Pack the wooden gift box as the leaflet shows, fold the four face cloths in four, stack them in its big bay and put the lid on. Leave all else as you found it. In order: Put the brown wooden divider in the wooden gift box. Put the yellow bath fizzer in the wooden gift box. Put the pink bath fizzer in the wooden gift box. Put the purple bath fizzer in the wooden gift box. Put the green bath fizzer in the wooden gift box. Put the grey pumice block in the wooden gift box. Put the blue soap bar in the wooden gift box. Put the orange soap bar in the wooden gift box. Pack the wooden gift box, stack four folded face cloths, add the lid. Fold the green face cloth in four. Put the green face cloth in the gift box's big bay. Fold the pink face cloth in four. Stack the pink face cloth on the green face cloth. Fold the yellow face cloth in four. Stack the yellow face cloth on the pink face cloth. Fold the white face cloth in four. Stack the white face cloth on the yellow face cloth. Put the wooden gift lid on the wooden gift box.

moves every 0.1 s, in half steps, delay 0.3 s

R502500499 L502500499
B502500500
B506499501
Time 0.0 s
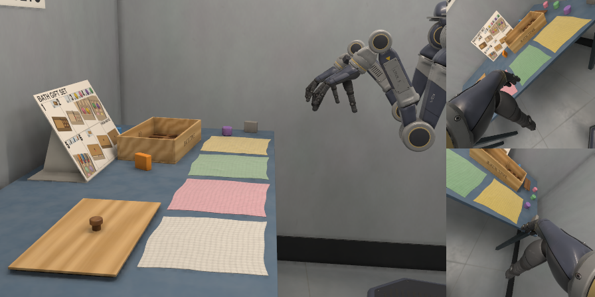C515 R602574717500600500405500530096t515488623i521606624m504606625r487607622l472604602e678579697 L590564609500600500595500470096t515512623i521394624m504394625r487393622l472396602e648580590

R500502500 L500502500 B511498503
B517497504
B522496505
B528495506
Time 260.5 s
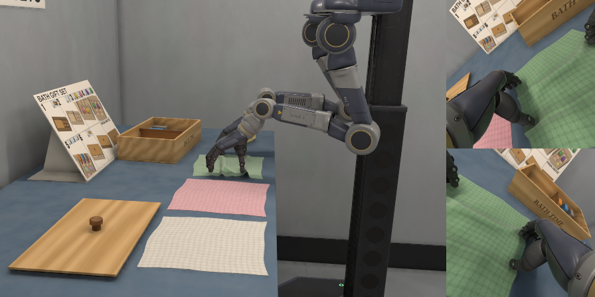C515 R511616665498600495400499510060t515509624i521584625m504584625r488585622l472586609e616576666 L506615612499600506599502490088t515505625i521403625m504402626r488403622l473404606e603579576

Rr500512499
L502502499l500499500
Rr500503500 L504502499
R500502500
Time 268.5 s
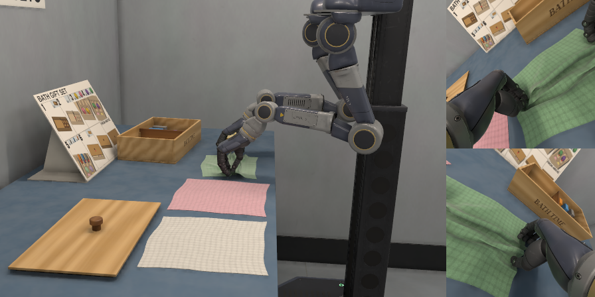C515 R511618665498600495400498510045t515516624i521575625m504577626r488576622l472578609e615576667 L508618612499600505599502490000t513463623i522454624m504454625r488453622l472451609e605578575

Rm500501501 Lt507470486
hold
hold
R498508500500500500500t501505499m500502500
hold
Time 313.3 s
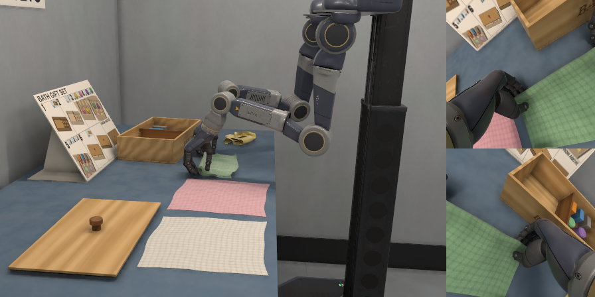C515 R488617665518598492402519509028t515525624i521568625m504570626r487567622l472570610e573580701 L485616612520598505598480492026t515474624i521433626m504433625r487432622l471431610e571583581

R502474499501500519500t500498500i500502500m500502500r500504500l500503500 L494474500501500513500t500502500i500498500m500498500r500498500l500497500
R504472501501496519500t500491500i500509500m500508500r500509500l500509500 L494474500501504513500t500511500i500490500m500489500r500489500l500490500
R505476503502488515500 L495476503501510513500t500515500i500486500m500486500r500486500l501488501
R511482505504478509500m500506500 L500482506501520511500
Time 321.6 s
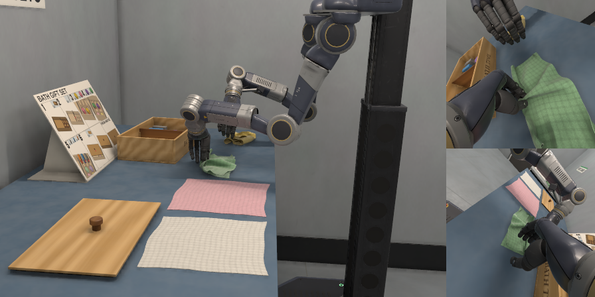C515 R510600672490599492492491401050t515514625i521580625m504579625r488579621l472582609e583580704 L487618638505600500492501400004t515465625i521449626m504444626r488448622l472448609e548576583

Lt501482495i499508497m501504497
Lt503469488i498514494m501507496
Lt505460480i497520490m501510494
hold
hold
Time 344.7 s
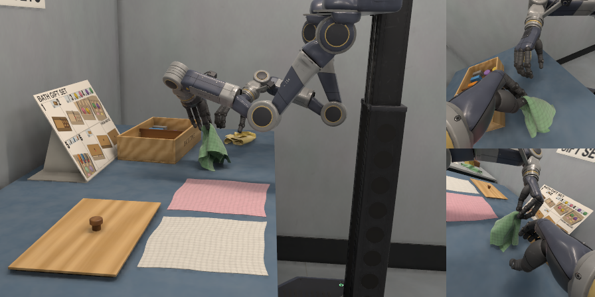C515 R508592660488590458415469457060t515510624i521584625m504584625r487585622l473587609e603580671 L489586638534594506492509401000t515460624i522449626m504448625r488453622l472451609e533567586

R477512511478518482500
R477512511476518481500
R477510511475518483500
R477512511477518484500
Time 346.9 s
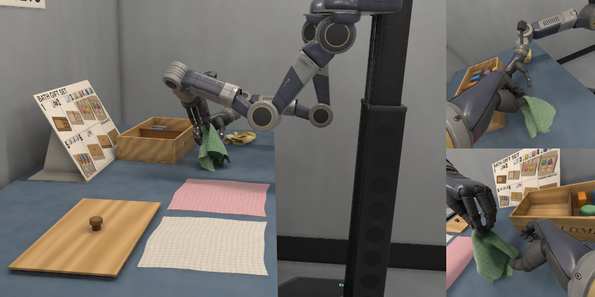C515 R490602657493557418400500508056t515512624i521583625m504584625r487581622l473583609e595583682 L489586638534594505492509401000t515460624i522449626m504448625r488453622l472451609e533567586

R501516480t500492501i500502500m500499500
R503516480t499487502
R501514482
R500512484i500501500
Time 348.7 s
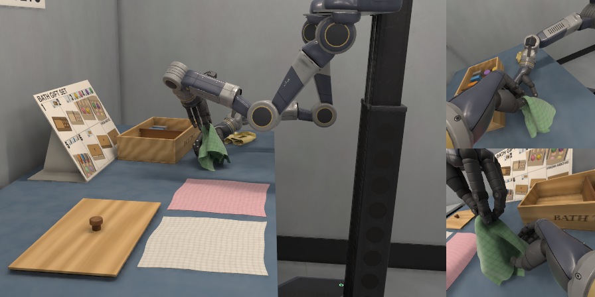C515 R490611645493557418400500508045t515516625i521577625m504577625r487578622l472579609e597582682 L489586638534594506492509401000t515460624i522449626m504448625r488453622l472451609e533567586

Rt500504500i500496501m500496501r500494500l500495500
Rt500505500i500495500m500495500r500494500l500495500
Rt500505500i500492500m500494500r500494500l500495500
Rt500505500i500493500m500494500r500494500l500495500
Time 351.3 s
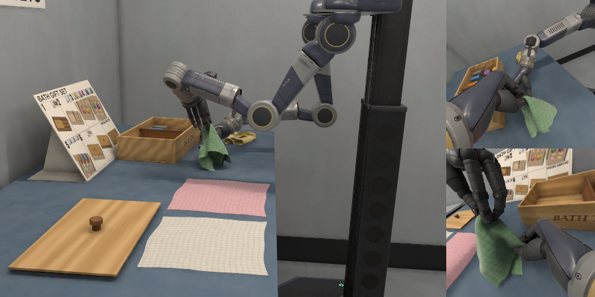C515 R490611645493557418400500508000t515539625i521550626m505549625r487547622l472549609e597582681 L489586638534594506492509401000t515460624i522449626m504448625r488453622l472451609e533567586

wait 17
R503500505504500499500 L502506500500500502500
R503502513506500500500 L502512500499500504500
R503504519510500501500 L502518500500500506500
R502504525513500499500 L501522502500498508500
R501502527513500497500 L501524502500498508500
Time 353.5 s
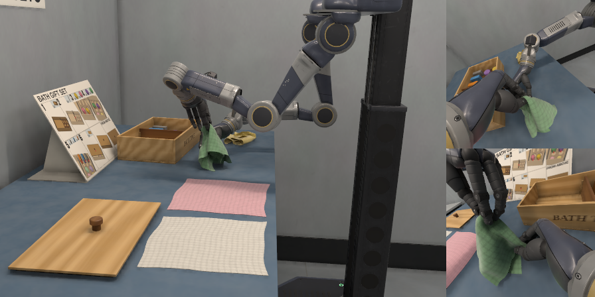C515 R490611646494559419400500508000t515539625i522550626m505549625r487547622l472549609e597582681 L489587638533594505492509401000t515460624i522449626m504448625r488453622l472451609e533567586

R503504528515500500500 L501524502500500508500
R504504526515500500500 L501524502499500510500
R502504525515500500500 L501524502500500508500
R502504525513500499500 L502524507500498508500
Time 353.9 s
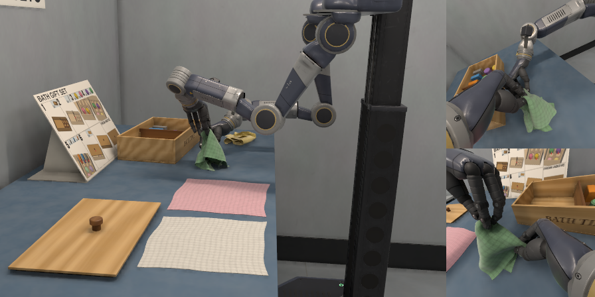C515 R490612652494566425400500508000t515539625i522550626m505549625r487547622l472549609e597582681 L489592639528596505492508401000t515460624i522449626m504448625r488453622l472451609e536569585

R502502523513500499500 L502524509500498508500
R503502521513500499500 L502524509500500508500
R503502521513500499500 L502524509500500506500
R501504521513500499500 L502522507500500506500
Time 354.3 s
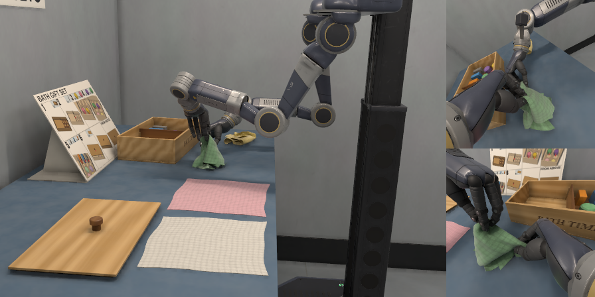C515 R491613658495574432400500508000t515540625i522550626m505549625r487547622l472549609e596582682 L488597640522597505492507401000t515460624i522449626m504448625r488453622l472451609e539571585

R501504521515500500500 L502524507500500508500
R503502521515500500500 L502524509500498508500
R503502519513500499500 L502522509502498507500
R502504517513500497500 L504522509502500507500
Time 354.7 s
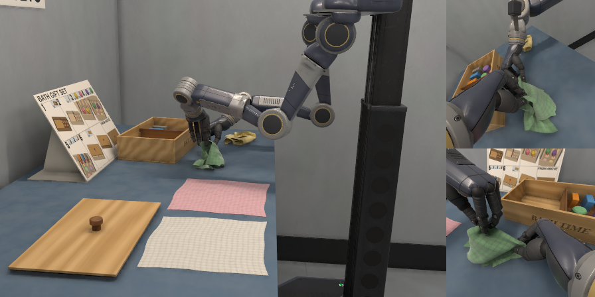C515 R491614663495580440400500508000t515540625i522550626m505549625r487547622l472549609e596583682 L488602642517598505492507401000t515460624i522449626m504448625r488453622l472451609e541573585

R502502517513500497500 L502524509500500506500
R502502515515500500500 L502524509500500506500
R501502513515500500500 L502524507500500506500
R501502511513500499500 L502524507499498506500t505466482
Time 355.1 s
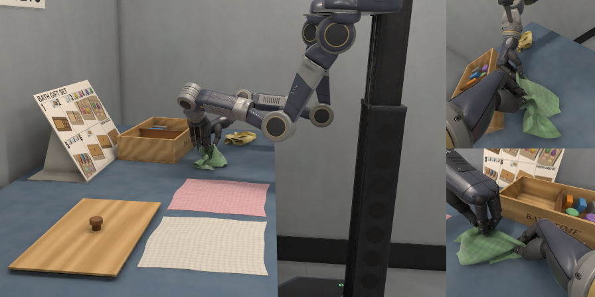C515 R491614667496586449400500508000t515540625i522551626m505549625r487547622l472549609e595583683 L488607644512599506492507401000t515460624i522448626m504448625r488453622l472451609e544574585

R501502513513500499500t504536481 L502524507499498506500
R501502513513500499500 L501520504501500504500
R501500511508500500500 L501514502501500504500
L502508500
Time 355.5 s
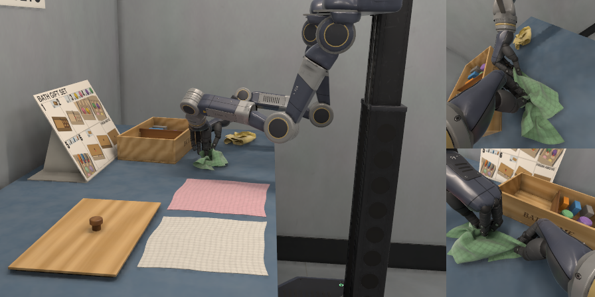C515 R491615670497591458400500508000t516540625i522551626m504549625r487547622l472549609e595583684 L488612646507600506492507401000t515459624i522448626m504447625r488453622l472451609e546575585

hold
hold
hold
hold
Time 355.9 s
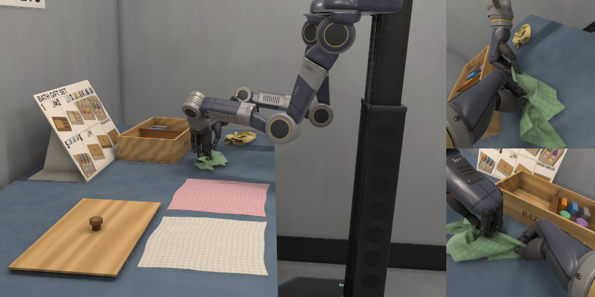C515 R491615671497593463400500508000t516540625i522551626m504549625r487547622l472549609e594583684 L488614647505600507492507401000t515459624i522448626m504447626r488453622l472451609e548576585

Lt504471485i497519491m500508495r500498500l499498500
Lt502489494i499504497m500498498r499489501l498492501
Lt500511499i499487500m500487499r499479500l499481501
Lt500519501i499482500m501484500r500479500l500482500
Lt501523502i499480499m500484500l502485499
R502500499500500500500 Lt500513501i499489499m500492500l501492499
Lt500504500i500497499m500498500l501495500
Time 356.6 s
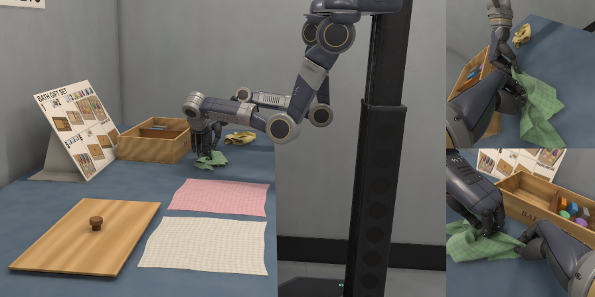C515 R491615672497593463400500508000t515540625i522551626m504549625r487547622l472549609e594583684 L488614647505600507492507401006t515461622i522442626m504439625r487438622l471438610e548576585

Li500501500l500498500
hold
L500498498
hold
Lt500497500i500501500r500504499l500505500
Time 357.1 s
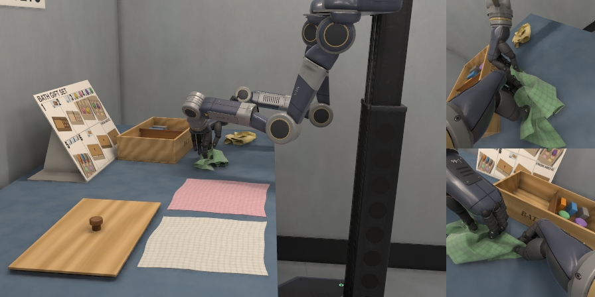C515 R491615672497593463400500508000t515540625i522551626m504549625r487547622l472549609e594583684 L488615647505600507492507401035t515478624i521428625m504428625r487429622l473426609e548576585

Lt501493499i500503500m500501500
L502498499t501491499i500504500m500502500
Lm500502500r500502500l500502500
Lt500498500m500502500r500503500l500502500
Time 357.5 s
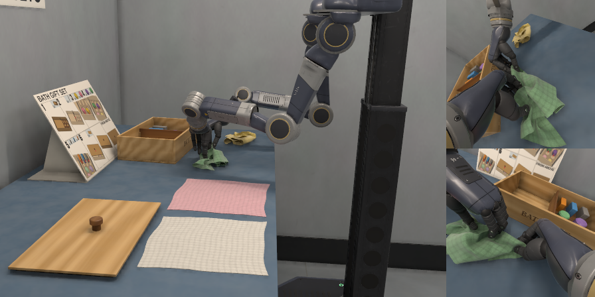C515 R491615672497593463400500508000t515540625i522551626m504549625r487547622l472549609e594583684 L488614647505600507492507401033t515476624i521429625m504428625r487431622l472429609e547576585

L500496498i500501500m500502500r500504500l500503500
L500490498t499502500
L501480496l500502500
L503472497t499508501i500496500m500497500r500492500l500493500
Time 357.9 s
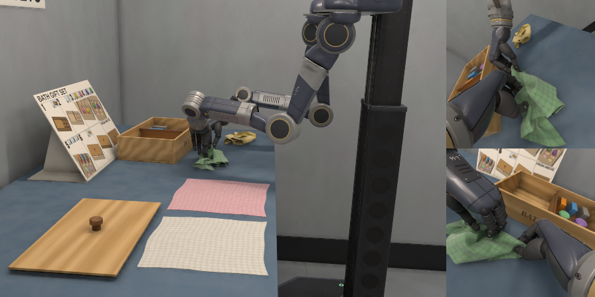C515 R491615672497593463400500508000t516540625i522551626m504549625r487547622l472549609e594583684 L488614647505600507492507401023t516469623i521432625m504431625r487434621l472432609e548576585

L501468496l500492500
L501466494
L502468492500496500500t500508500i500493500m500493500r500492500l500492500
L501474490500490498500t500511500i500489500m500489500r500489500l500489500
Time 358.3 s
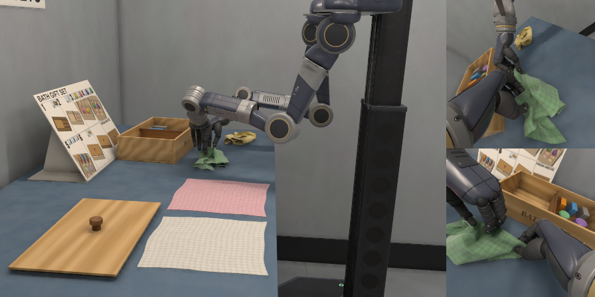C515 R491615672497593463400500508000t516540625i522551626m504549625r487547622l472549609e594583684 L488609646505600507492507401028t515474624i521431625m504430625r487432621l472431609e547576585

L501482488499482498500t500510500r500490500l500490500
L500490484499474498500i500494500
L501496480500468498500
L502496478500466498500
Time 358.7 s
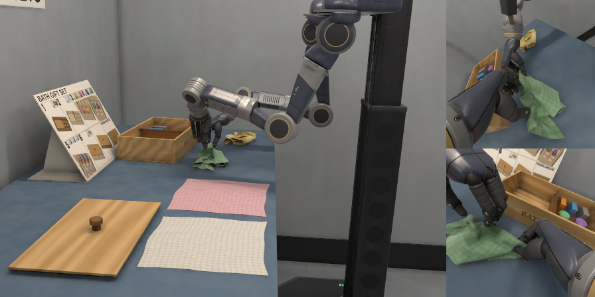C515 R491615672497593463400500508000t516540625i522551626m504549625r487547622l472549609e594583684 L488602644505600507498507400048t515485624i521421625m504421625r487421621l472418610e547575584

L501496480499466498500
L501496480499466498500
R500502500 L501496480499466498500
L499496479499466498500
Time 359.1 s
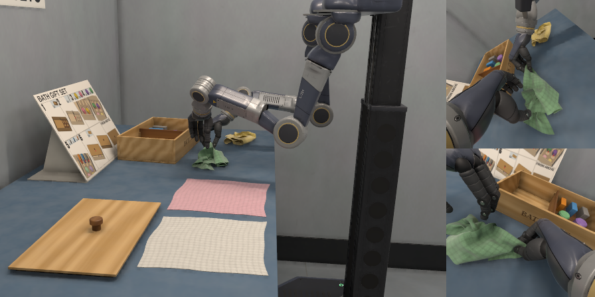C515 R491615672497593463400500508000t515540625i522551626m504549625r487547622l472549609e594583684 L488601640505600508522507403055t515488624i521418625m504418625r487417621l472415609e553578583

L501496480499466498500
L501496480500466498500
R502500500 L501496480500468498500
L501496482499468498500
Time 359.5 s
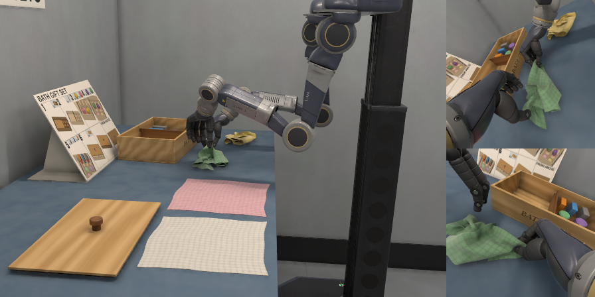C515 R491615672497593463400500508000t515540625i522551626m504549625r487547622l472549609e594583684 L487599635505599509550505413055t515488624i521418625m504418625r487417621l472415609e561581582

L502500484500466498500
L502502486500466498500
L502502486500466498500
L502502486500466498500
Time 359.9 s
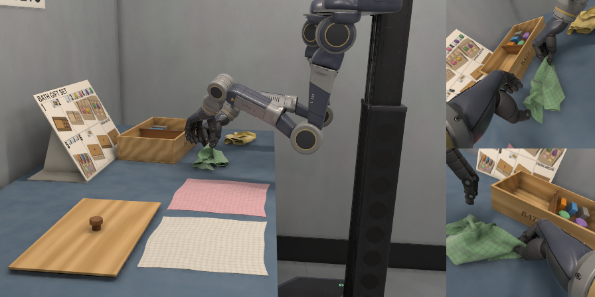C515 R491615672497593463400500508000t515540625i522551626m504549625r487547622l472549609e594583684 L487598631505599510568504427055t515488624i521418625m504418625r487417621l472415609e565582582

L502504486500466498500
L503504486500466498500
L503502488500468498500
L501504488500468498500
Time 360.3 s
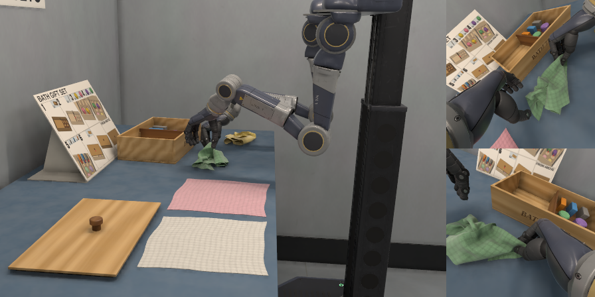C515 R491615672497593463400500508000t515540625i522551626m504549625r487547622l472549609e594583684 L487599628504599512585503447055t515488624i521418625m504418625r487417621l472415609e570582581

L502502486500466500500
L502502486500466500500
L501504488500470498500
L501502490500476498500
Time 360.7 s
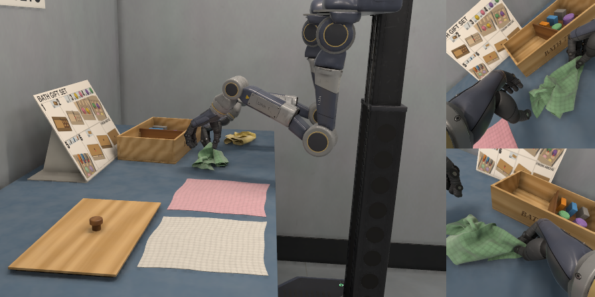C515 R491615672497593463400500508000t515540625i522551626m504549625r487547622l472549609e594583684 L487599625502599513596502471055t515488624i521418625m504418625r487417621l472415609e574583581

L501502494500486500500
hold
hold
L502500500500500500500
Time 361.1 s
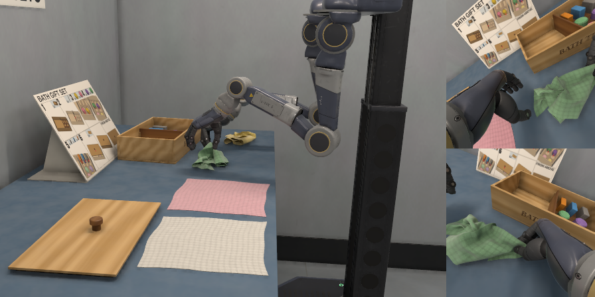C515 R491615672497593463400500508000t515540625i522551626m504549625r487547622l472549609e594583684 L487600623500599514600501491056t515488624i521418625m504418625r487417621l472415609e576583581

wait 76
L504508501t500493500i500505500m500505500r500505500l500504500
L507516504498500500500t500486500i500512500m500512500r500512500l500511500
L511526507496500501500i500512500r500512500l500511500
L510532509494500500500t500499500i500501500m500501500r500506500l500506500
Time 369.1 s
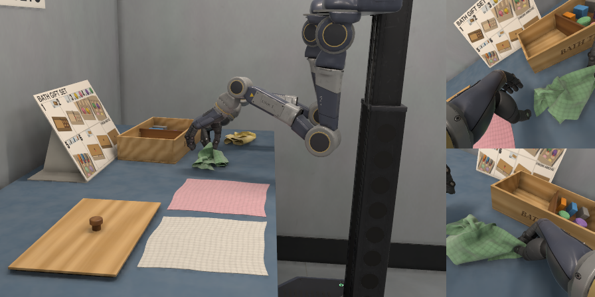C515 R491615672497593463400500508000t515540625i522551626m504549625r487547622l472549609e594583684 L487600623500599514600501492054t515487624i521419625m504419625r487418621l473416609e577583580

L510534509494500500500t501492498i500504499m500501499r500505500l500506500
L512532509496500501500t500499500i500503500m500503500r500503500l500503500
L510532509496500501500t500497500m500504500l500503500
L507528506496500501500t500500501i500503501m500503501
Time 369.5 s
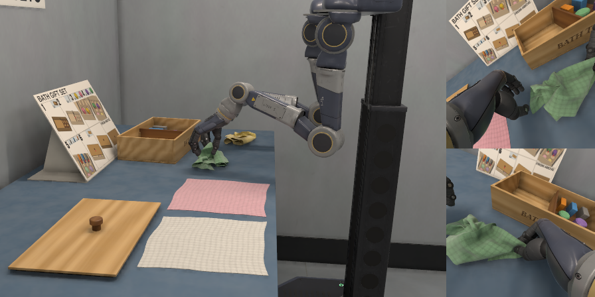C515 R491615672497593463400500508000t515540625i522551626m504549625r487547622l472549609e594583684 L489606624500599510600501492036t515478624i521427625m504427625r487429621l473426609e578583580

L503526503t501492499i500503500m500501500
L502524500t502480494i500510497m500505498
L502524499t500501500i500500499m500502500
L502520499i500497501
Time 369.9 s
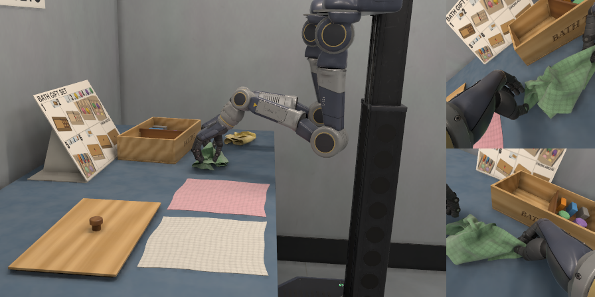C515 R491615672497593463400500508000t515540625i522551626m504549625r487547622l472549609e594583684 L491612626500600507600501492028t515474624i521432626m504431625r487432621l473430610e581583579

L502516500i500495502
L500512500
L500510500
hold
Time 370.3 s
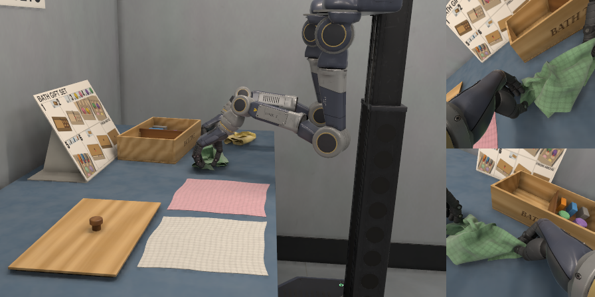C515 R491615672497593463400500508000t515540625i522551626m504549625r487547622l472549609e594583684 L491617626500600507600501492024t515472624i521433625m504433625r487432621l473430610e582583579

hold
L502502500
hold
hold
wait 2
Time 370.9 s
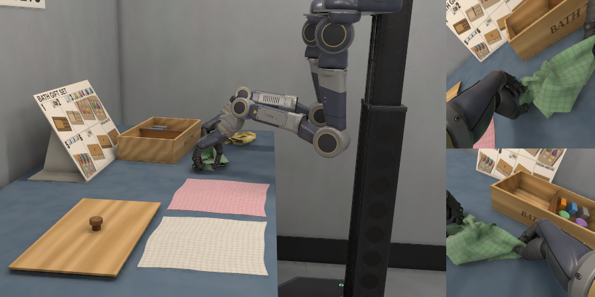C515 R491615672497593463400500508000t515540625i522551626m504549625r487547622l472549609e594583684 L491618626499600507600501492026t515474624i521433626m504433625r487432621l473430610e582583579

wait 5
Li500499499
hold
hold
hold
Li500498501r500501500l500501500
Lt500496499i500500501r500505500l500505500
Lt501491498i500503499m500502499
Lt501491498i500504499
hold
Lt500498500m500501500r500501500l500501500
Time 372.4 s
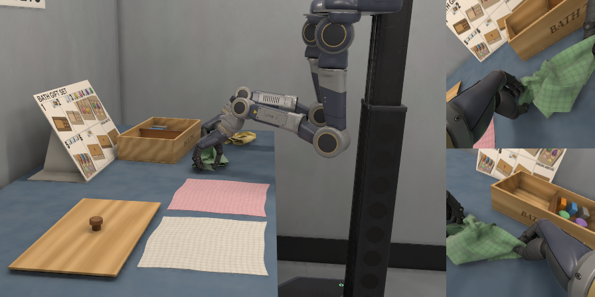C515 R491615672497593463400500508000t515540625i522551626m504549625r487547622l472549609e594583684 L491618626499600507600501492025t515472624i521431625m504433625r487435621l473432610e582583579

Lt499509502i500498501m500498501r500495500l500496500
Lt499509502r500495500
hold
Lt500504501
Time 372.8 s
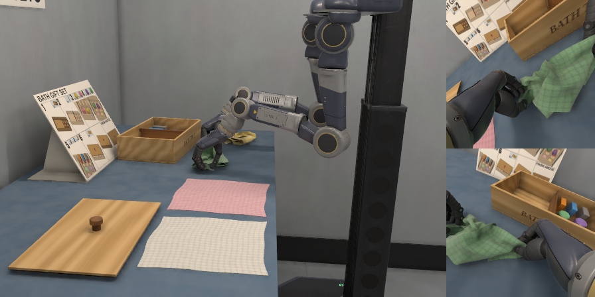C515 R491615672497593463400500508000t515540625i522551626m504549625r487547622l472549609e594583684 L491618626500600507600501492015t516465622i521435624m504435624r487437621l473435610e582583579

Lt500503501
Lt500503501
L502502499t500504500
hold
hold
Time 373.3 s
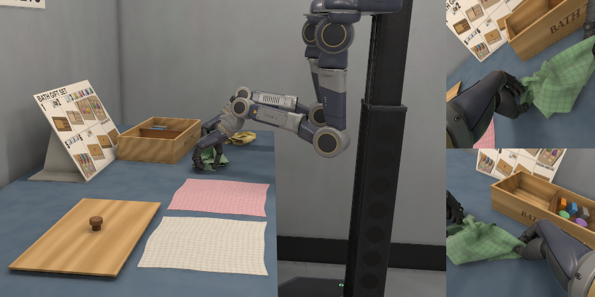C515 R491615672497593463400500508000t515540625i522551626m504549625r487547622l472549609e594583684 L490618626499600507600501492024t515472624i521433625m504433625r487432621l473431610e582583579

Lt499503501
hold
Lt499502501
hold
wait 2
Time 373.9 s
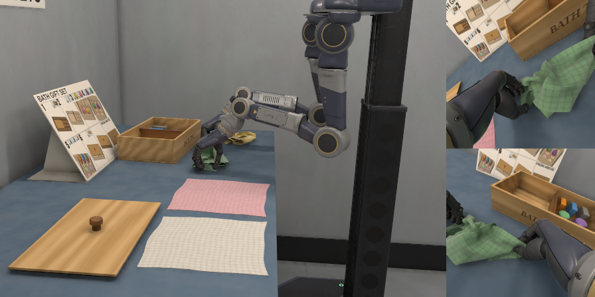C515 R491615672497593463400500508000t515540625i522551626m504549625r487547622l472549609e594583684 L491618626500600507600501492026t515474625i521433625m504433625r487432621l473431610e582583579

Lt499502500
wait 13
Lt499501500
hold
hold
hold
L502502499t499496500i500505500m500505500r500505500l500505500
L504502499t500496500
L504502499t500496500i500505500m500505500l500506500
L504502499t500495500i500505500m500505500r500505500l500506500
L504502499i500505500m500505500l500506500
L504502499t499495500i500505500m500505500r500505500l500506500
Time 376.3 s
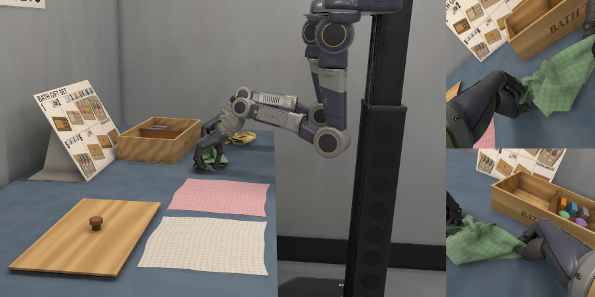C515 R491615672497593463400500508000t515540625i522551626m504549625r487547622l472549609e594583684 L491618626500600507600501492019t515472624i521437625m504437625r487436621l473435610e583583578

L506502500t499494500i500506500m500505500r500505500l500506500
Lt499494500i500506500m500505500r500505500l500506500
L504504499t499494500i500506500m500505500r500505500l500506499
L504504499t500493499i500507499m500505500r500505500l500506499
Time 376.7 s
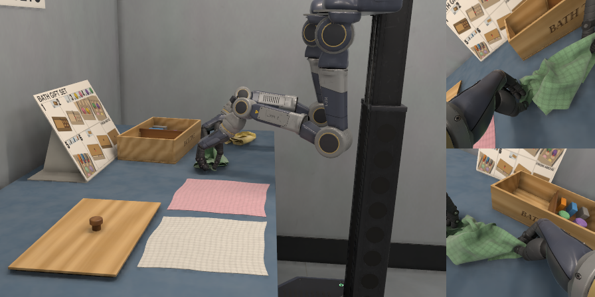C515 R491615672497593463400500508000t515540625i522551626m504549625r487547622l472549609e594583684 L492618626500600507600501492010t516468625i521442626m504443625r487441621l473442610e583583578

Lt500492499i500507498m500505500r500505500
Lt500491499m500506500r500505500
Lt500489497i499507498m500502499r500505500
Lt502475490i498515494m501506496
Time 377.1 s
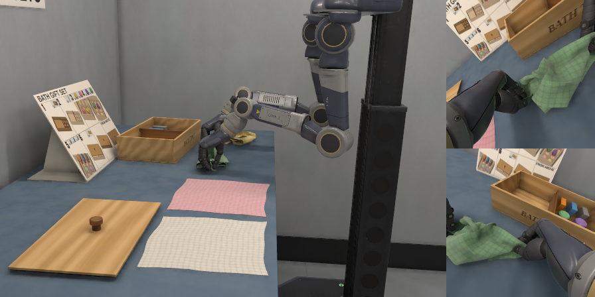C515 R491615672497593463400500508000t515540625i522551626m504549625r487547622l472549609e594583684 L493618626499600507600501492001t515464625i521447626m504449626r487448622l472450609e584583578

Lt504463482i497522490m501509494
Lt505460479i497523489m501510494
hold
hold
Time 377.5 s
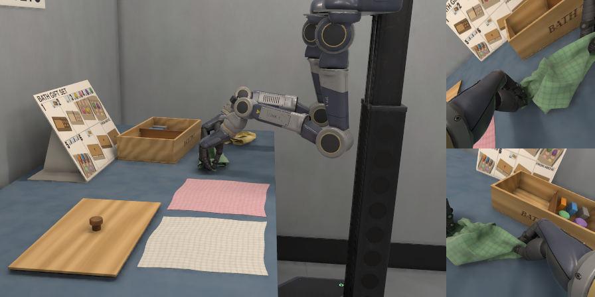C515 R491615672497593463400500508000t515540625i522551626m504549625r487547622l472549609e594583684 L493618626499600507600501492000t515462626i521448626m504451625r487453622l472451609e584583578

Lt504461480
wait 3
L504500501
L504496499
L504488499
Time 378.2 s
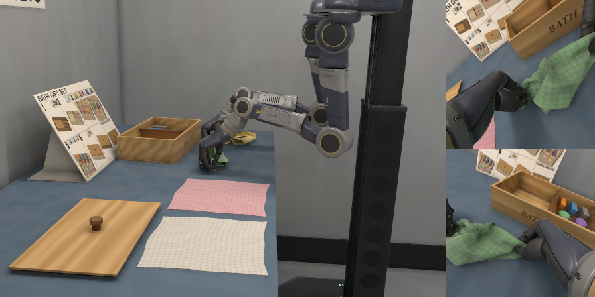C515 R491615672497593463400500508000t515540625i522551626m504549625r487547622l472549609e594583684 L493618625499600507600501492000t516462625i522449626m506451625r487453622l472451609e584583578

L507480498
L509478496
L509478496
L513478491501500502500
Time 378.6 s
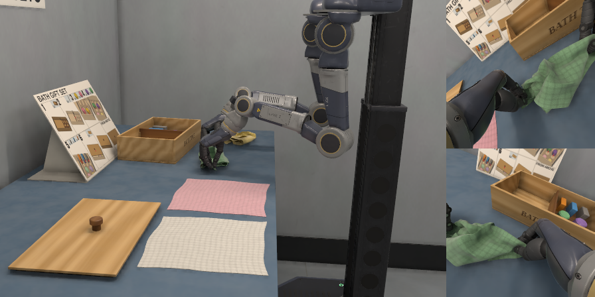C515 R491615672497593463400500508000t515540625i522551626m504549625r487547622l472549609e594583684 L493616625499600507600501492000t515461625i522449626m506451625r487453622l472451609e584583578

L520476487502500507500
L525474482502500507500
L525474482502500507500
L523474481502500509500
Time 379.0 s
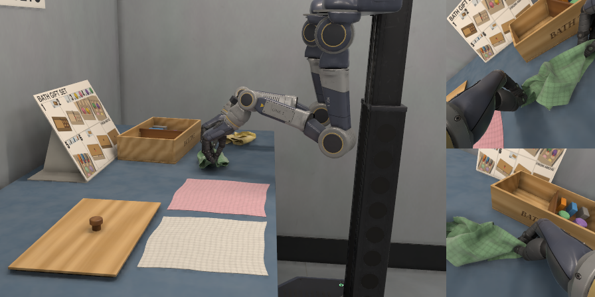C515 R491615672497593463400500508000t515540625i522551626m504549625r487547622l472549609e594583684 L496611624498600508600503492000t515458624i522453625m506450625r487453622l472451609e586583577

L523474481502500509500
L525474482502500507500
L525476484502500507500
L520480487503500505500
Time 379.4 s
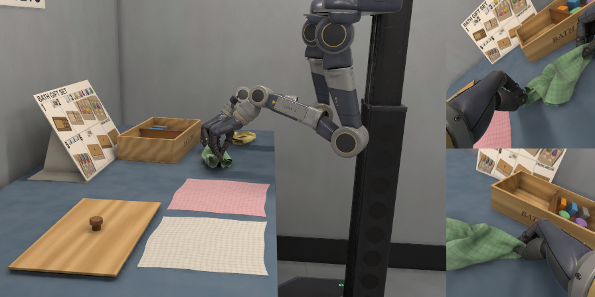C515 R491615672497593463400500508000t515540625i522551626m504549625r487547622l472549609e594583684 L501604620492599510599509492000t515458624i522452625m506450625r487453622l472451609e594581575

L513486489501500504500
L508494494
hold
hold
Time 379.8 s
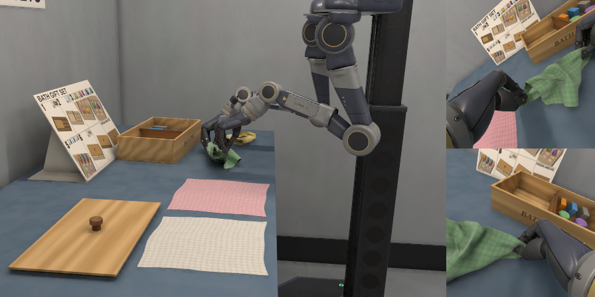C515 R491615672497593463400500508000t515540625i522551626m504549625r487547622l472549609e594583684 L505599617487599512599514492000t515458624i522452625m506450625r487453622l472451609e602579573

hold
hold
hold
hold
